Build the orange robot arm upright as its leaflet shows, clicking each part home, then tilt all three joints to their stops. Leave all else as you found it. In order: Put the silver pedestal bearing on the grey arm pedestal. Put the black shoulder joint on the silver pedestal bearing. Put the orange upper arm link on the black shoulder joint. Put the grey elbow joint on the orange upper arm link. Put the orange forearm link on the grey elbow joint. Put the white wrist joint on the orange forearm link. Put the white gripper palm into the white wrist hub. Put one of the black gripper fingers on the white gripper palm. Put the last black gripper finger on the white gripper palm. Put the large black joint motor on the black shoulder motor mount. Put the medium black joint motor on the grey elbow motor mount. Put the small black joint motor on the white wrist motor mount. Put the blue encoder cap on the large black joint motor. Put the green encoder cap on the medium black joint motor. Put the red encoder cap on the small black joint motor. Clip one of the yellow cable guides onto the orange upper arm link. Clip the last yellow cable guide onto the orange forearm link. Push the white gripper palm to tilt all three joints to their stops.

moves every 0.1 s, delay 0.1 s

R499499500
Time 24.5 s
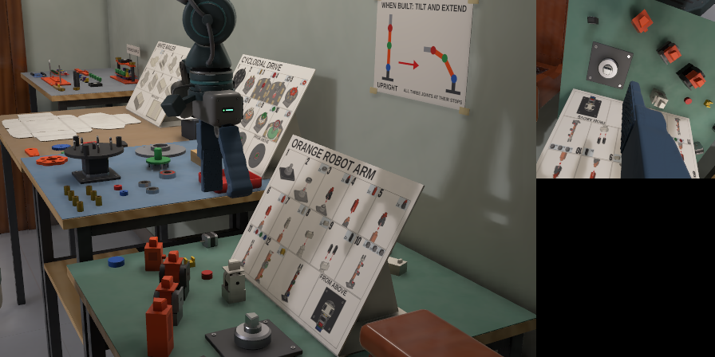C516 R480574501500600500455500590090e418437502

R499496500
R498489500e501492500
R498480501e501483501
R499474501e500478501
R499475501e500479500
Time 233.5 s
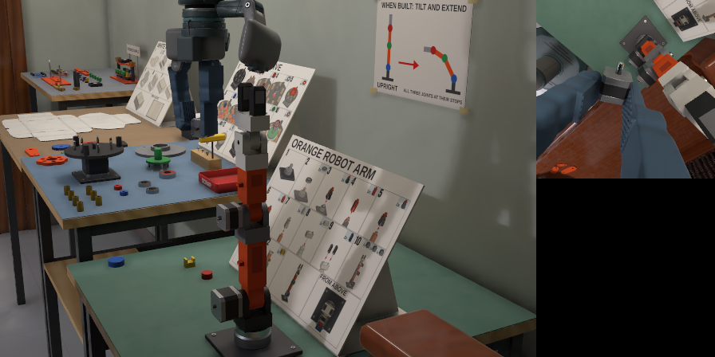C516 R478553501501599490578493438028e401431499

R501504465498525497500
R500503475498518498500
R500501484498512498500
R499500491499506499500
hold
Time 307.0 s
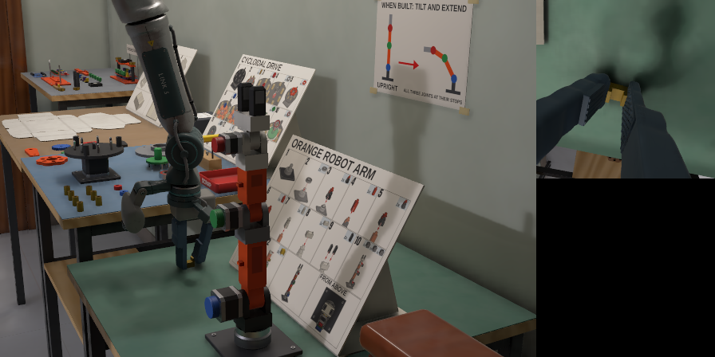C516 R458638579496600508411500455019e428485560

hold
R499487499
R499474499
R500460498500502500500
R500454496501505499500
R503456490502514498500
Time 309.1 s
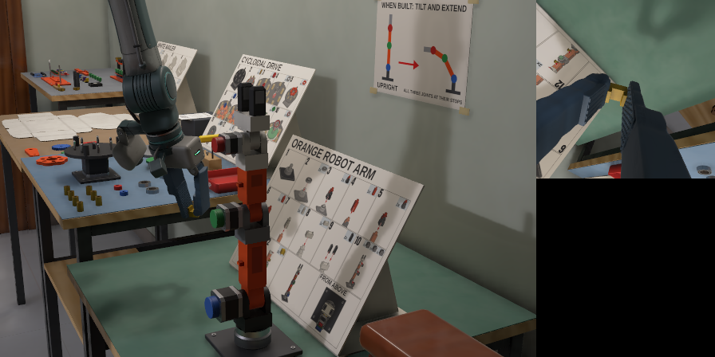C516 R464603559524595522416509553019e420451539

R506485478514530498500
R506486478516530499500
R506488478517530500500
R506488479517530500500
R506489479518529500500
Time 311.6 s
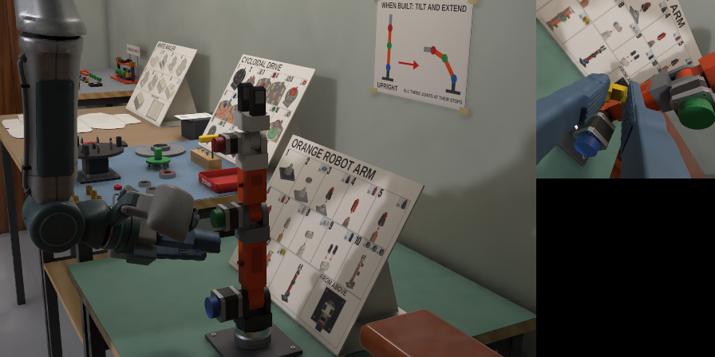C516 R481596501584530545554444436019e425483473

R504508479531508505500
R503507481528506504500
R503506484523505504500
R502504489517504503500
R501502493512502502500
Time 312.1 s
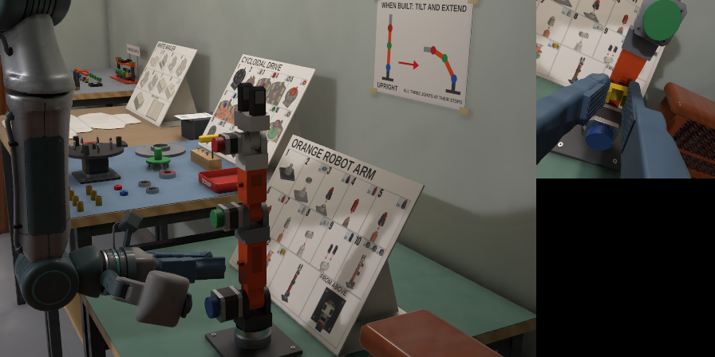C516 R484601491588513545546491412019e423498464

R499501496506501501500
hold
R499498500
hold
hold
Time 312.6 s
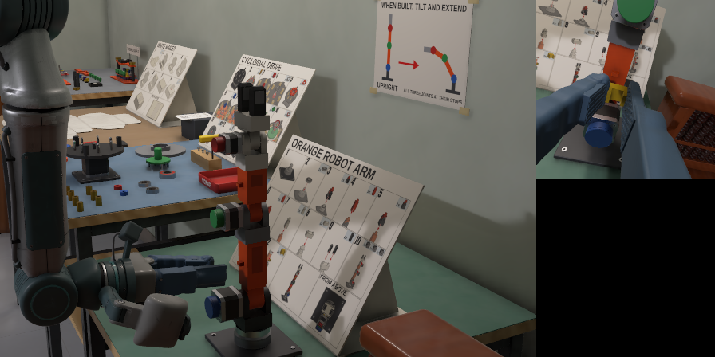C516 R484602489589510545545502411019e422502463

hold
R504497506
R509495511500500499500
R511495512
R509497509
R505498505
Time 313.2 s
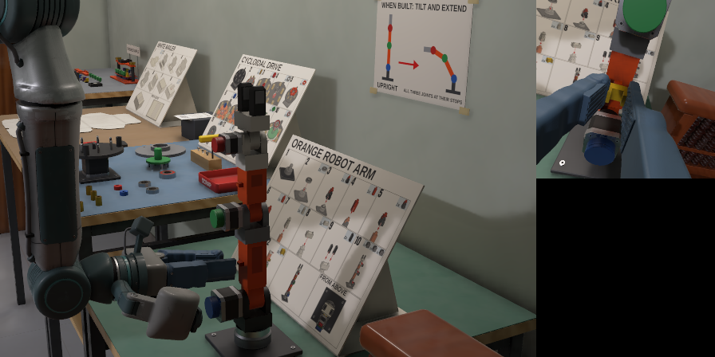C516 R488601493589509545545501411019e424501467

hold
hold
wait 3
R500498500
R501498501
R502498502
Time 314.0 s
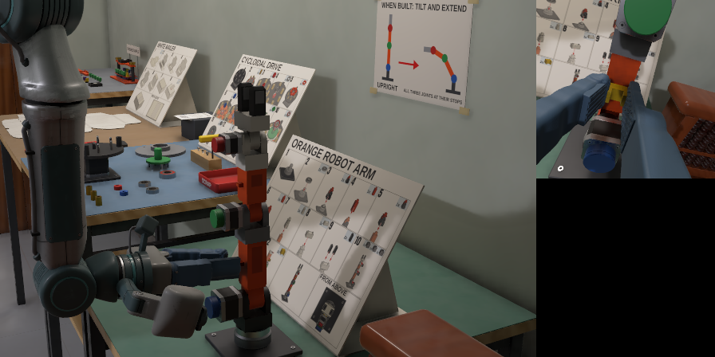C516 R489601493589509545545501411019e425501468

R502499502
R502499502
hold
R501498501
R501498501
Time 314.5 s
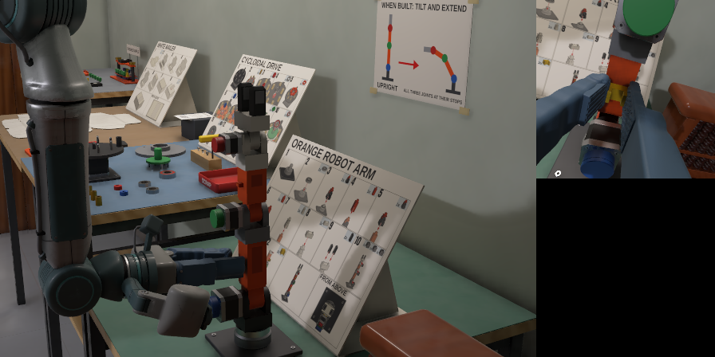C516 R491601494589509545545501411019e426501469

R502498502
R502499502
R502498502
R502498502
hold
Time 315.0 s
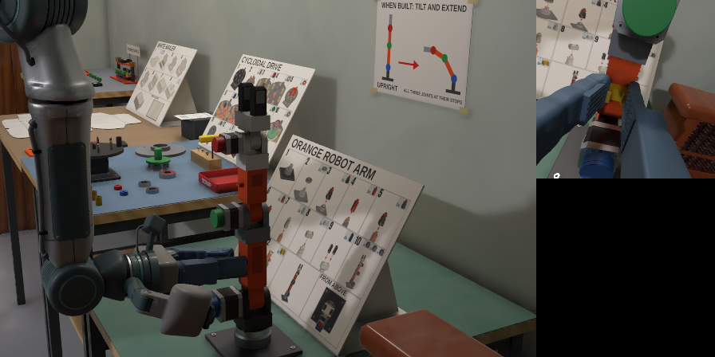C516 R491601494589509545545501411019e426501470

R503498502
R504498503
hold
R505498503
R505498504499499499500
R506498504
hold
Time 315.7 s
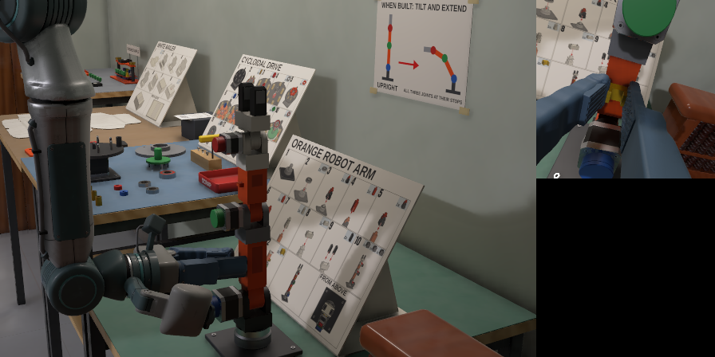C516 R492601494589509545545501411019e426501470

hold
R500499501500500500500
hold
R500499501
hold
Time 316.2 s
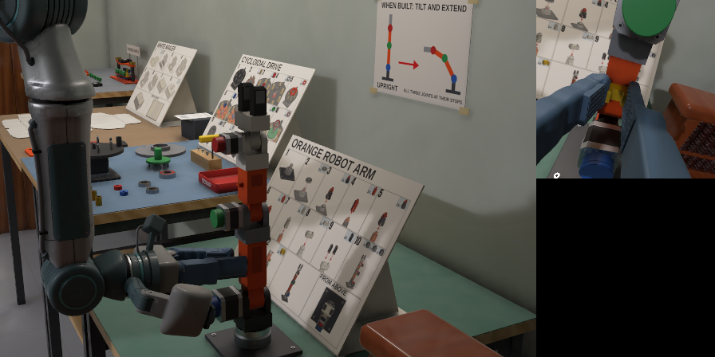C516 R491601494589509545545501411019e426501470

hold
R498499501
R497499500
hold
hold
R498498500500500500500
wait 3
R498498500500500500513
hold
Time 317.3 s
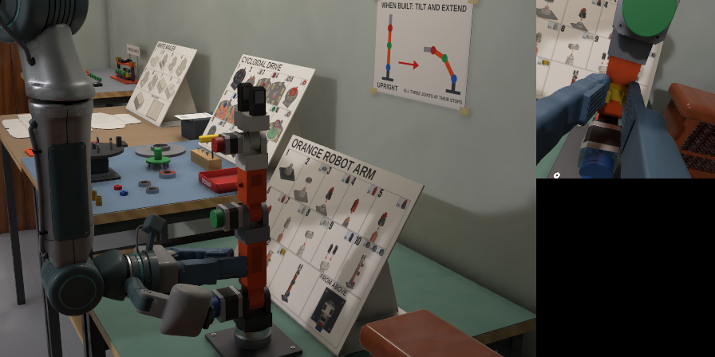C516 R491601494589509545545501411019e426501470

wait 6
R499499501
R499499502
hold
hold
R499499499
R499499497
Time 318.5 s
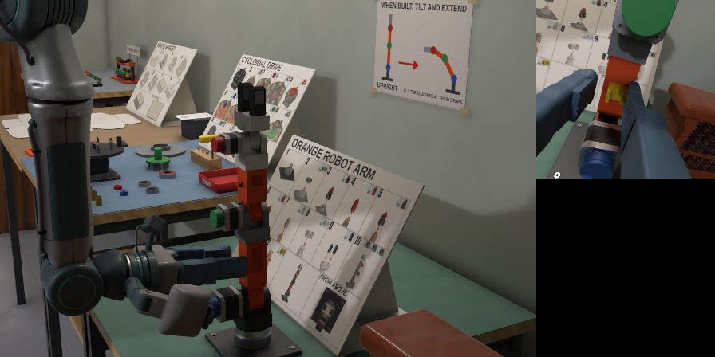C516 R491601494589509545545501411032e426501470

hold
hold
hold
R492498495499499499500
R484497491
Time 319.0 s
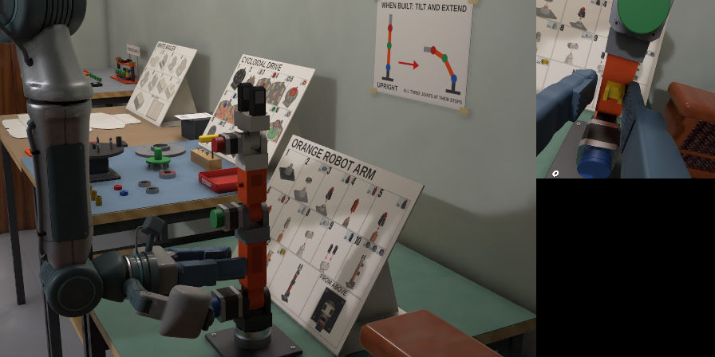C516 R491601493589509545545501411032e426501469

R477496494496498500500
R473494503492496501500
R469491518483493502500
R466487533475488503500
R465484543470484503500
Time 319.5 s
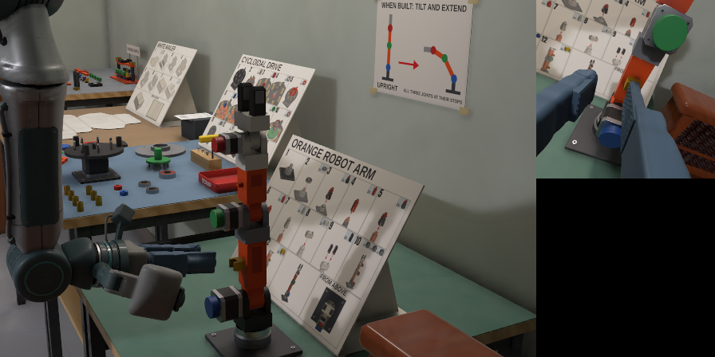C516 R478599496585520549552486416032e422494464

R465483547469481503500
R465483548469478503500
R467482548470476503500
R470482548472474502500
R472482549474473502500
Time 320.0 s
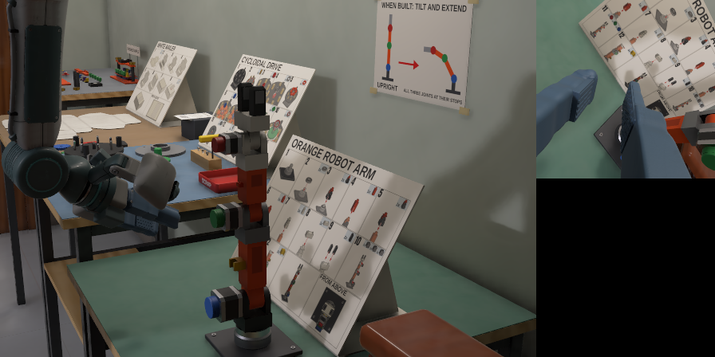C516 R461590520564553556577452458032e421464481

R475481549476471502500
R478481550478470502500
R482481549480469503500
R485481548482468503500
R490482543486470503500
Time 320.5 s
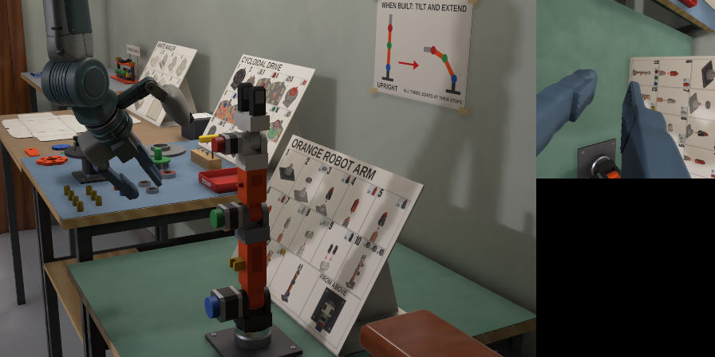C516 R449580548527580553582452531032e410436515

R492484539489473503500
R495486535492476502500
R496486534493477502500
R496486535494475504500
R496485536495474504500
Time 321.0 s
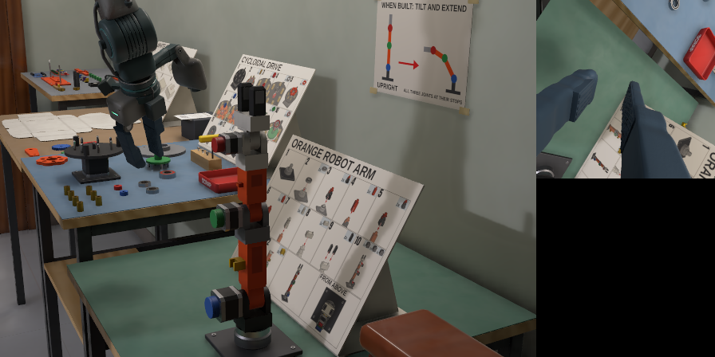C516 R447574565503589546563463568032e405431528

R497486534496475504500
R497487530497477504500
R498489523498482504500
R498492516499488503500
R498495508500494502500
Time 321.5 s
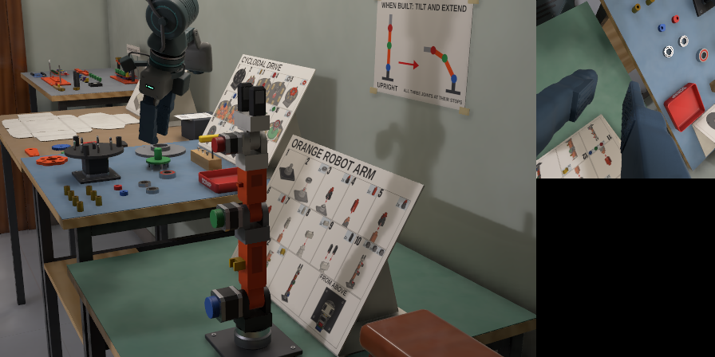C516 R447568581480591535533472590032e404433540

hold
R499499499501500500500
hold
hold
hold
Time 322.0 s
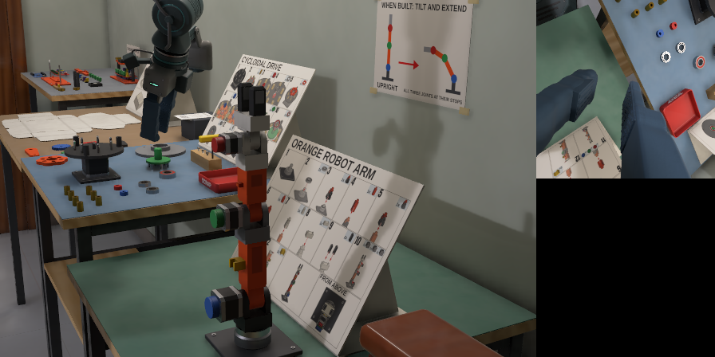C516 R447567582477591535531472591032e405434541

hold
B502498500
R499499500 B508493500
B517485500
B526477500
B534470500
B541465500
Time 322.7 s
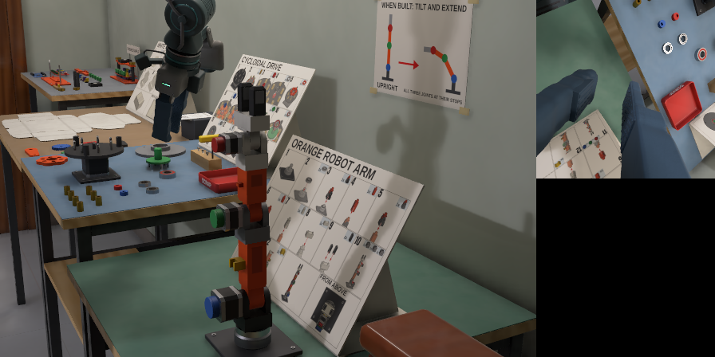C516 R455567580478591535531472591032e413434539

B546461501
B549458501
B550456500
B550456500
B548458500
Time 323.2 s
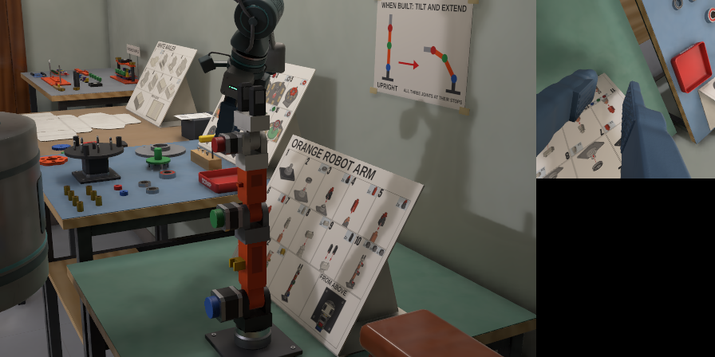C516 R486567572477591535531472591032e444434532

B544462500
B538466500
B531472500
B524479500
B515487500
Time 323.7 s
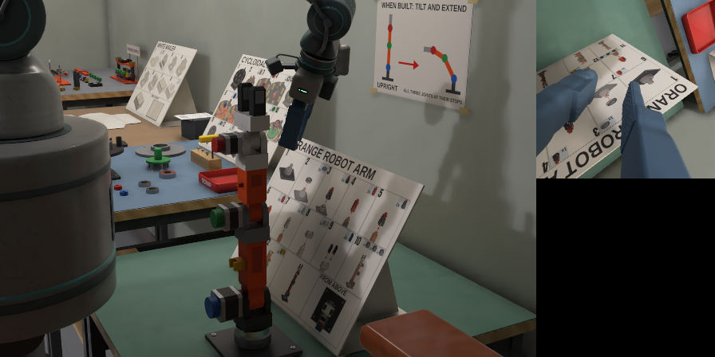C516 R514567565477591535531472591032e472434524

hold
hold
hold
hold
R501499501
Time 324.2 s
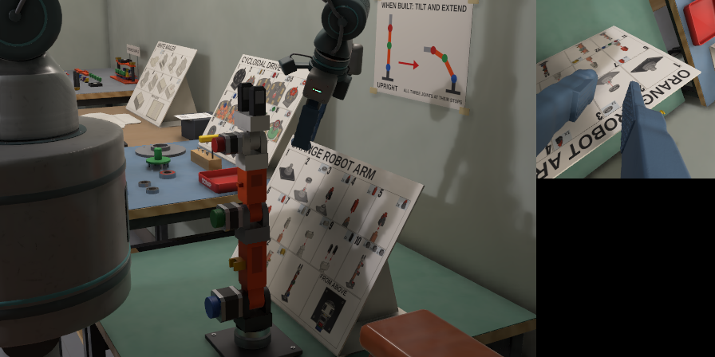C516 R518567564477591535530472591032e477434523

R504497509500497497500
R509495519501494493500
R516494531501491490500
R522495540500489487500
R525498545500487486500
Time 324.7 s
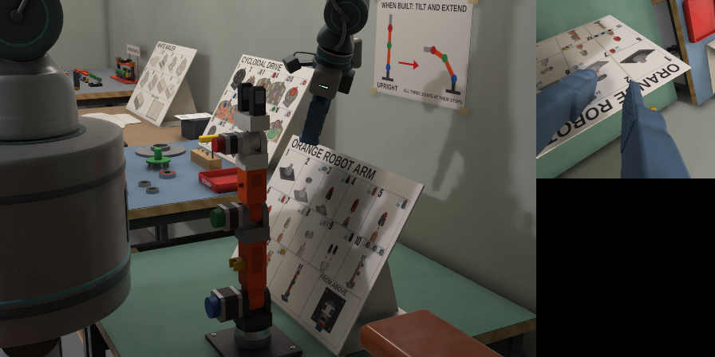C516 R523566571482592534521469593032e476435527

R525502545500487485500
R524509544500487485500
R523516543499487486500
R523523540499488487500
R522527538499489487500
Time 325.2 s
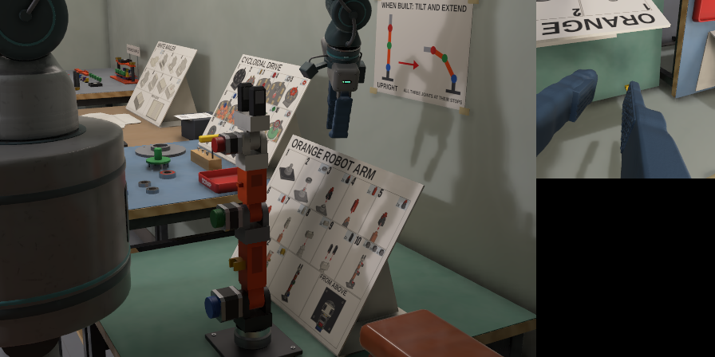C516 R537570595498595530490470595032e478443541

R520531535499490488500
R518535533498490488500
R518538530498491489500
R517539529498491490500
R516540528498491490500
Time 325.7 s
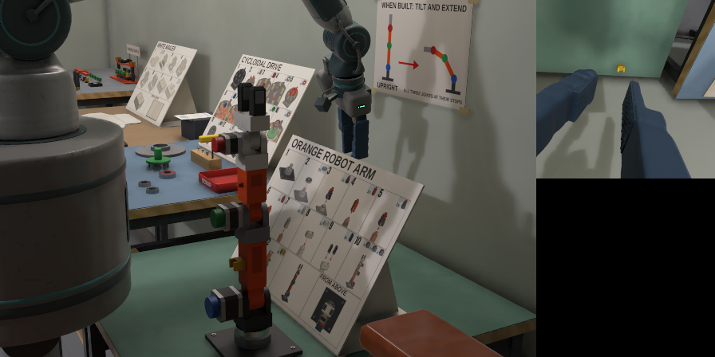C516 R548587614512596527466478592032e483461555

R516541526497492491500
R515542525497493491500
R514542522498493492500
R510539518499494493500
R508534511499496495500
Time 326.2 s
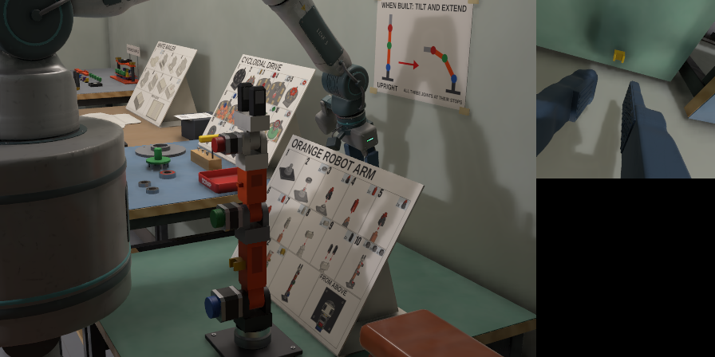C516 R556609628522595524450490586032e486487566

R504526505500498497500
R501518501
R500508499
R499502498500500499500
hold
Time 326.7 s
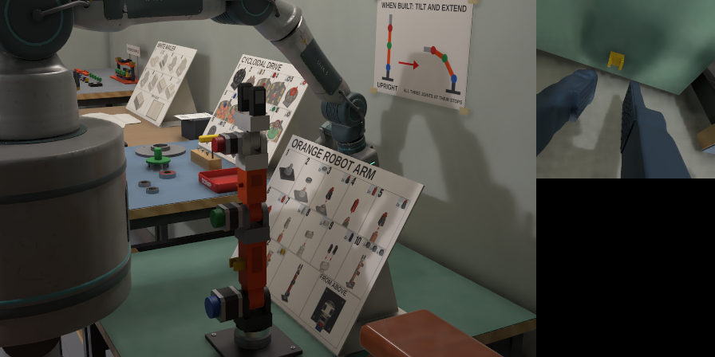C516 R559622632525594524446493584032e486501568

hold
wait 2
R500498498
R500498496
hold
R500498498
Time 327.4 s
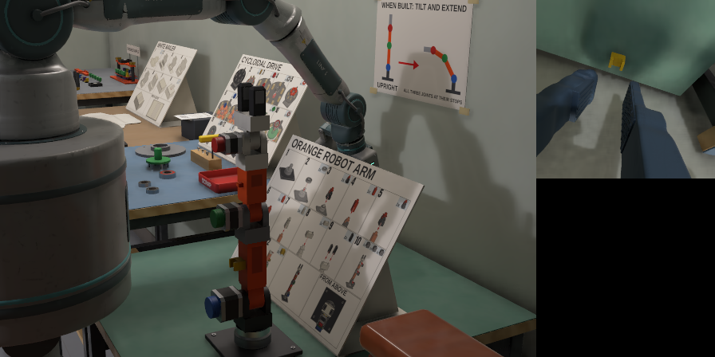C516 R559622631526594523446494584032e486501568

hold
hold
R499508499
R499517499
R499523499
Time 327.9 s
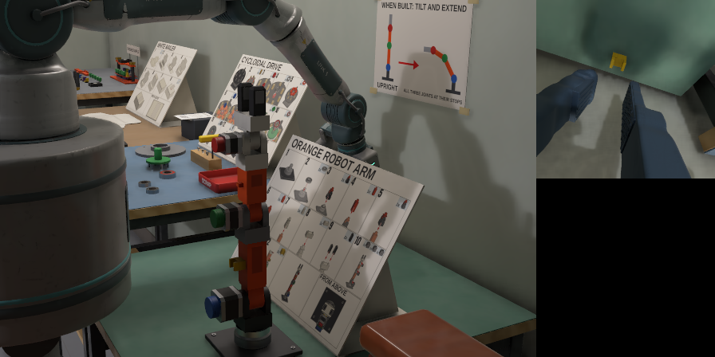C516 R559623632526594523446494584032e486502568

R500522500501499500500
R500518499
R500512498
R500508498
R500508497
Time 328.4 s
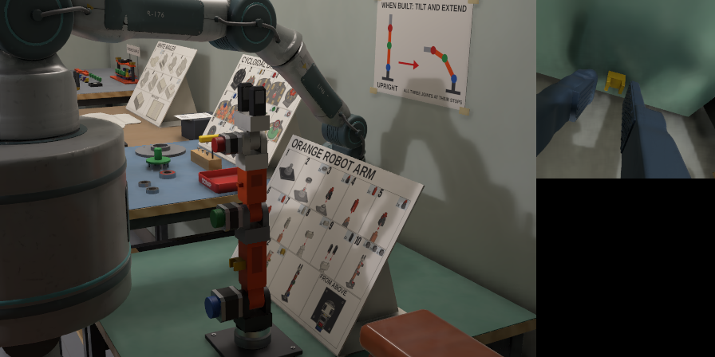C516 R559634632525594524445493583032e486514568

hold
hold
R499498499
hold
R499499499500500500468
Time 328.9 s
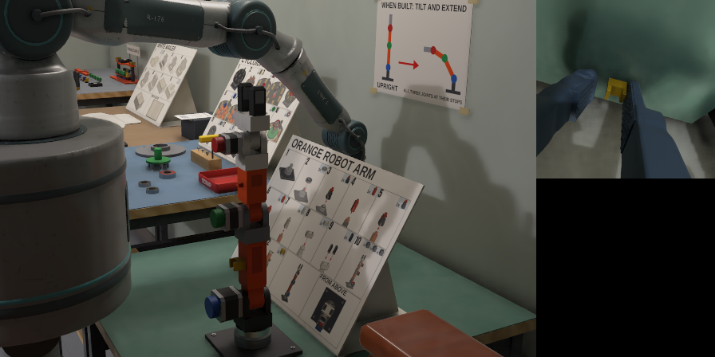C516 R560637631525594524445493583032e486516568

hold
R499498498
hold
hold
hold
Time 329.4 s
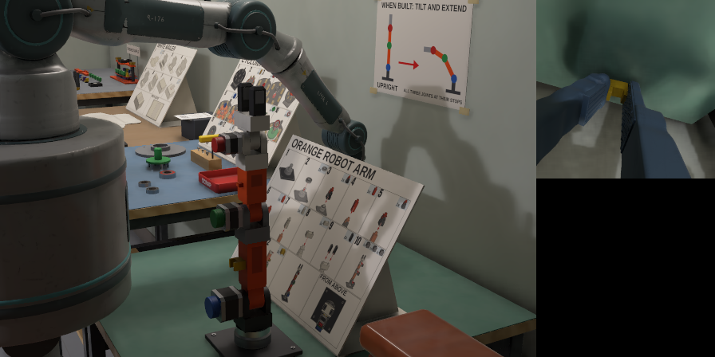C516 R560637631525594524445493583019e486516568

R499487499
R499473499
R500456499
R499447498
R499438498
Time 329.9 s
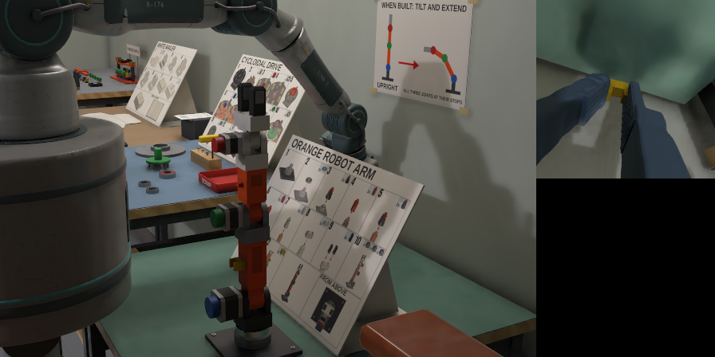C516 R560625631526593525445493583019e487506568

R498435496500501502500
R495435490501503503500
R491438483502506505500
R485442474504509507500
R480447466505511509500
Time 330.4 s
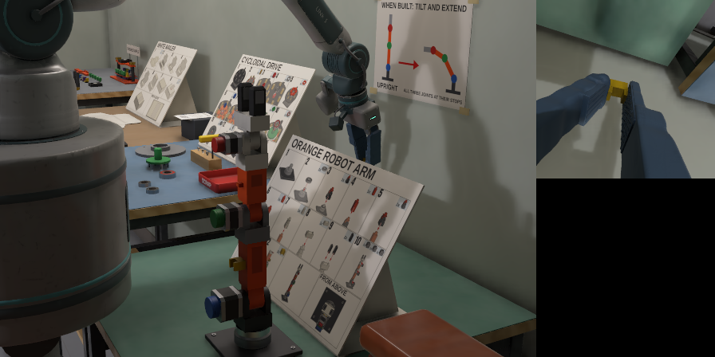C516 R557592627523594526451488586019e484476564

R477452460505513511500
R475457456505514513500
R472462453505515514500
R471467450505516515500
R469474448505517516500
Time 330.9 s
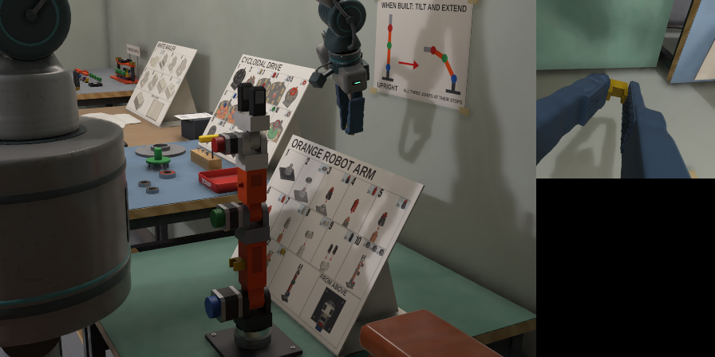C516 R543570605511594531478472593019e477447548

R467482446505518517500
R467492445504518517500
R467501444503518518500
R467511446502518518500
R469516450501516517500
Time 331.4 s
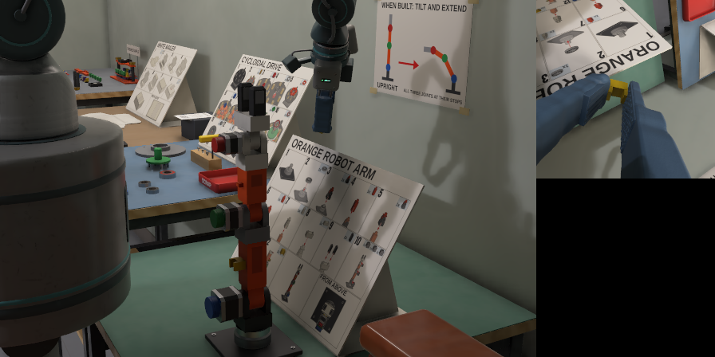C516 R524565574494592539523463590019e473432527

R473518457500513514500
R478517465500511511500
R484513475500508509500
R489509483499506506500
R494504491499503503500
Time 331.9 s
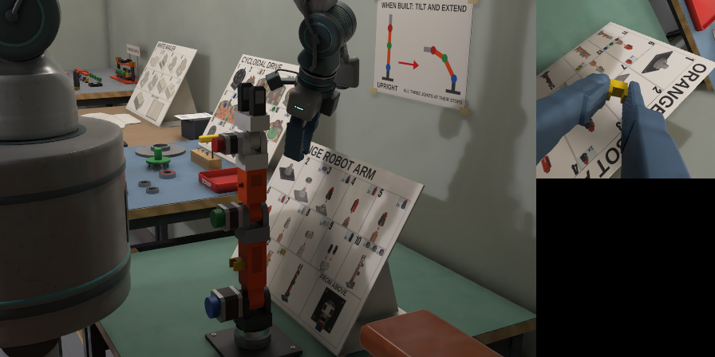C516 R515573558484589542545469584019e477433520

hold
R498499500
hold
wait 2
R499499501
hold
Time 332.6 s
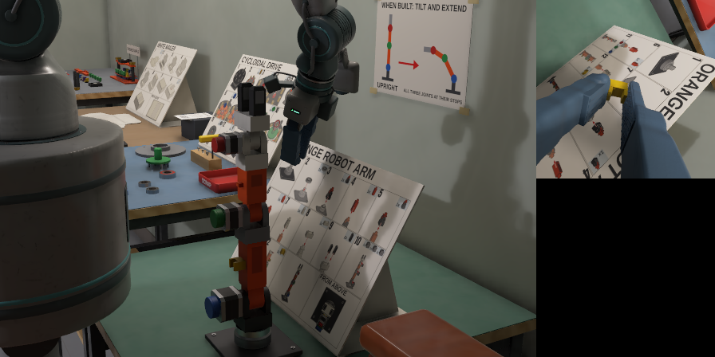C516 R514574557484589542547470583019e478434519

hold
hold
B498502500
B492509500
B483518500
R496498502 B473528500
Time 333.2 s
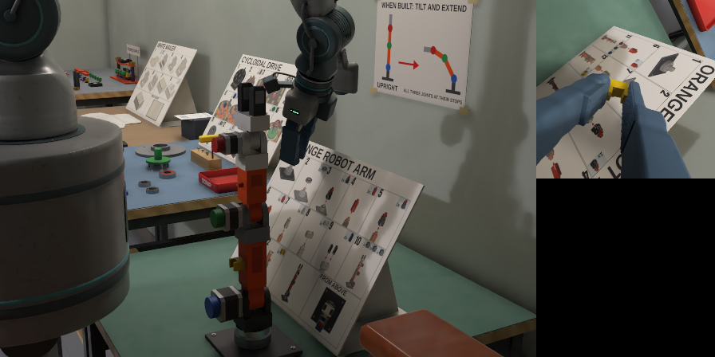C516 R513574557483589542547470583019e476434519

B465535501
B460541501
B457545501
B456546500
B457545500
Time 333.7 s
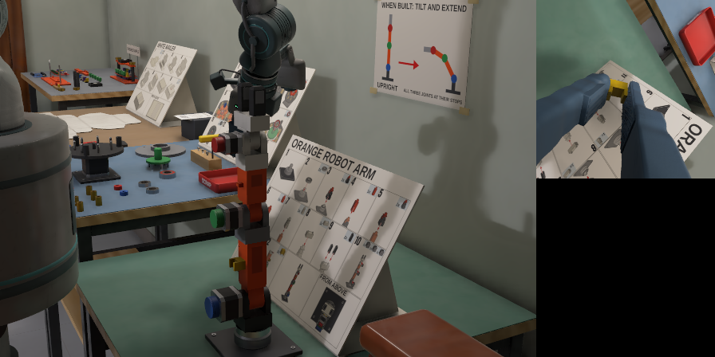C516 R487574567484589542547470583019e451434528

B460541501
B466536501
B473528501
B482519500
B491509500
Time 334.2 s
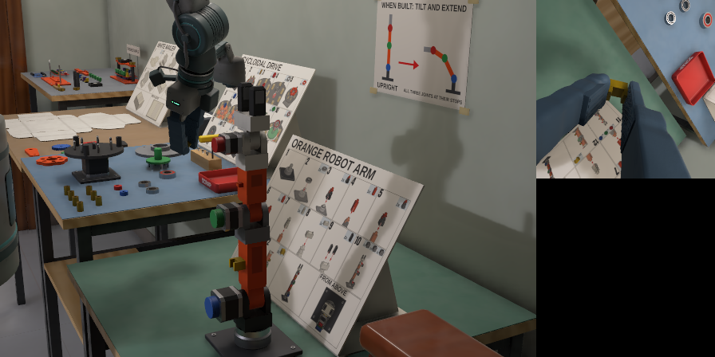C516 R460574577484590542547470583019e425434538

hold
hold
hold
hold
hold
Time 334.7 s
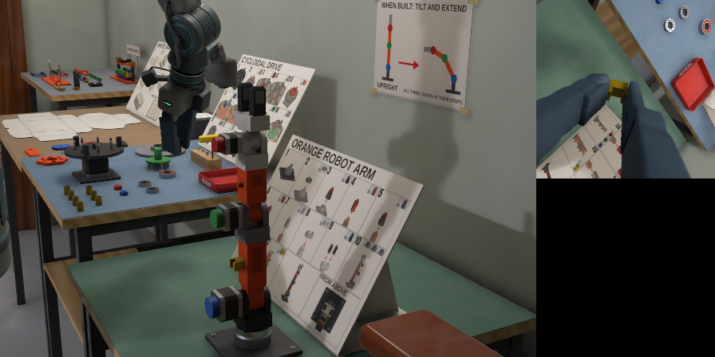C516 R457574577483589542547470583019e422434539

hold
hold
R499496491500506499500
R499493481500513499500
R499489470501521498500
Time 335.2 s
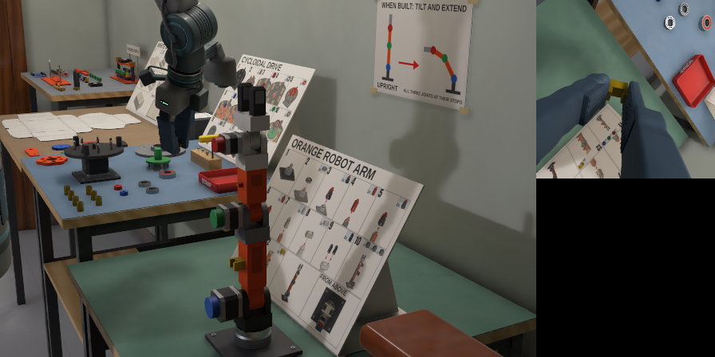C516 R457573575487589543551469580019e421433538

R500488462502527497500
R501487457503531497500
R501487455505532498500
R503489455507532499500
R505490455508532498500
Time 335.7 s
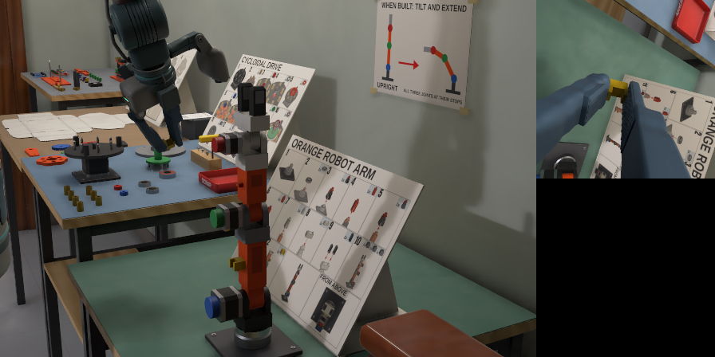C516 R458567554515586549583462541019e413425523

R507492455510531498500
R508494455512530499500
R511496455514530499500
R514498456515529498500
R515500456517528498500
